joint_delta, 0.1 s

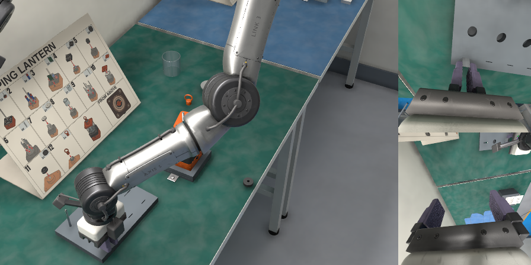R joints 47 16 -37 86 41 -115 38, 576 -150 359, 0 0 -100, 0 100 0, 94. L joints 33 6 -54 54 31 -73 123, 511 77 47, 1 0 -100, -100 9 -1, 13. Torso joints 586. Base. Camera 1008 584 1046, -63 -34 -70, -47 88 -1

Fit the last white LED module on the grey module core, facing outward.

L499507502522500485506487 B500500500
